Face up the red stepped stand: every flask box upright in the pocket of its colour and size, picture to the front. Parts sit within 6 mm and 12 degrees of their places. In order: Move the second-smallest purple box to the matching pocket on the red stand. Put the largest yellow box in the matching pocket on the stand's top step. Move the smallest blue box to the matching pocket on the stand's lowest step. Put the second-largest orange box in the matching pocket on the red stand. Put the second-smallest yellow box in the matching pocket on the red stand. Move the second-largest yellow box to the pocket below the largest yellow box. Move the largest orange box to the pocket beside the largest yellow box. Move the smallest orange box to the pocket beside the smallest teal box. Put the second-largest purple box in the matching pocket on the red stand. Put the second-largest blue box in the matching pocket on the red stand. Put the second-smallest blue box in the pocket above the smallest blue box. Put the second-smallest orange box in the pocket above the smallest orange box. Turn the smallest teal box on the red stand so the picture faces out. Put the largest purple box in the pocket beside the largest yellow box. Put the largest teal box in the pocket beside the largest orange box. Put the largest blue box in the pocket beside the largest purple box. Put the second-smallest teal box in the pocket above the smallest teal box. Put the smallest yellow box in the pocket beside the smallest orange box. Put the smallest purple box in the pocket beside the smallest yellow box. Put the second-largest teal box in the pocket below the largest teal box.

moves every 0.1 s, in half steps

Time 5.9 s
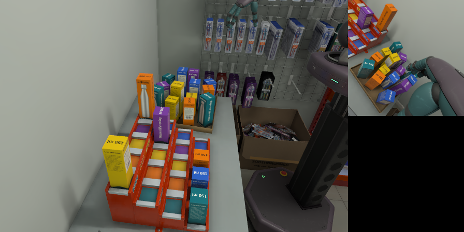C535 R580562514500600500402500481096t515488623i521606624m504606625r487607622l472604602e671471477

R502500500
hold
Ri501500500r500489501l500498501
Ri502500500m501500500r500458494l502476507
Rm502500500r502437467l506446496
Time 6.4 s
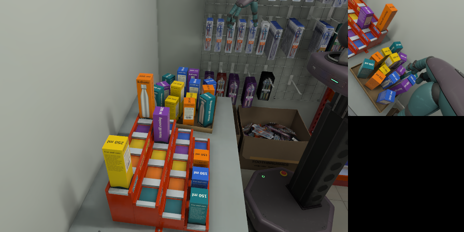C535 R580562514500600500402500481096t515488623i523605624m505606625r487575619l473587608e671471477

Rm502500500r503451448l507440468
Ri501500500r502479458l505464455
Rl501490466
hold
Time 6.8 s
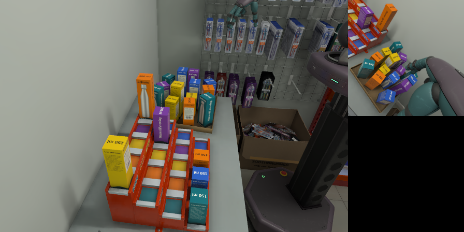C535 R580562514500600500402500481096t515488623i524605624m506606625r490539570l478538564e671471477

Rr500500498l500502495
R502504500r500500498l500501497
R502518500r500500498l501500498e500518500
R502536500r500500498e500536500
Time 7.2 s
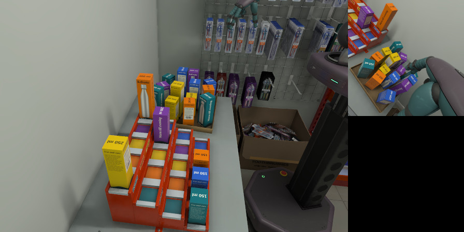C535 R580563514500600500402500481096t515488623i524605624m506606625r490539568l479539560e671471477

R500554500e498552502
R500562502e496556502
R500562502r500501499e496556502
R502558502e498556500
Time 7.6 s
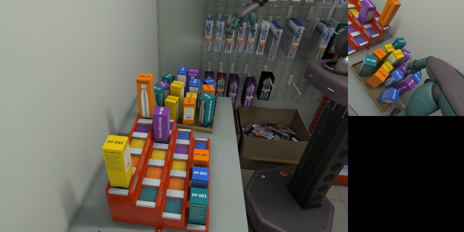C535 R580574514500600500402500481096t515488623i524605624m506606625r490540567l479539560e670480478

R502552500e502554500
R502540498e506554496
R502524500e506536496
hold
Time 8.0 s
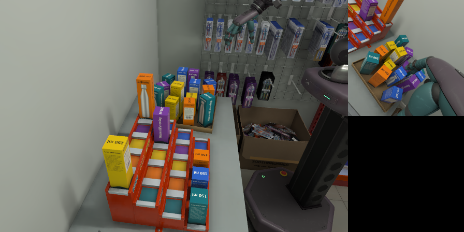C535 R580580514500600500402500481096t515488623i524605624m506606625r490540567l479539560e671489477

hold
hold
hold
B505505500
B515513500
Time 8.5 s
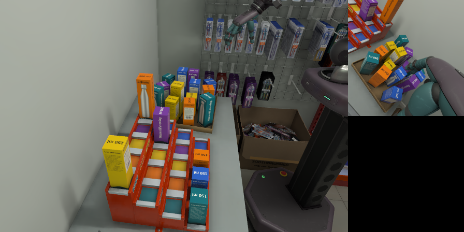C535 R580580513500600500402500481096t515488623i524605624m506606625r490540567l479539560e671489477

B526523500
B535531500
B541538500
B545542500
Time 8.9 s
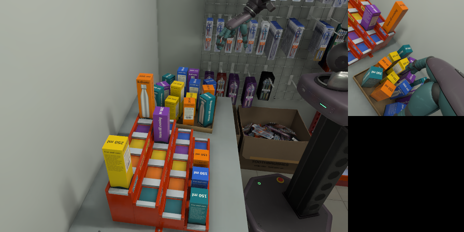C535 R567580497500600500402500481096t515488623i524605624m506606625r490540567l479539560e660489463

B547543500
B546541500
B542537500
B536532500
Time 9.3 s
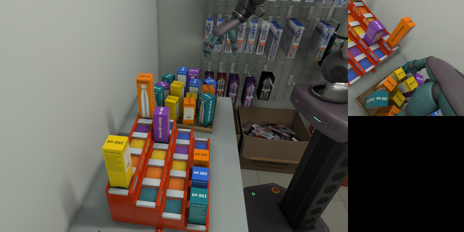C535 R551580476500600500402500481096t515488623i524605624m506606625r490540567l479539560e644489442

B527525500
B517516500
B507507500
hold
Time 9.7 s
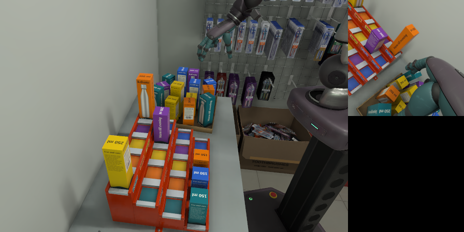C535 R547580469500600500402500481096t515488623i524605624m506606625r490540567l479539560e638489433

hold
R500500500
hold
hold
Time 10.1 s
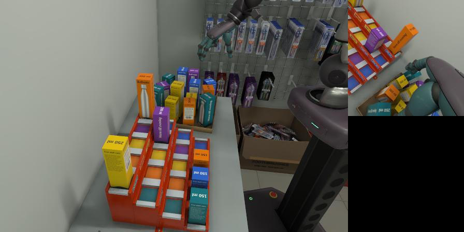C535 R547580470500600500402500481096t515488623i524605624m506606625r490540567l479539560e638489433

hold
hold
hold
R492504492500512500500t500511501i500485501m500488500
R480510482500526500500
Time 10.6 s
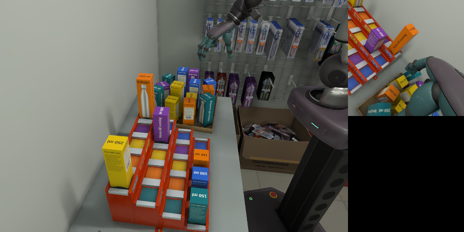C535 R547580469500600500402500483096t515491624i524601625m506603625r490540567l479539560e638489433

R466520470500544500500t500513501i500489500m500488500
R458524464500556500500t500505500m500495500
R454524460500558500500t500501500m500499500
R452522460500554502500t500508500i500496500m500497500r500500498l500500499
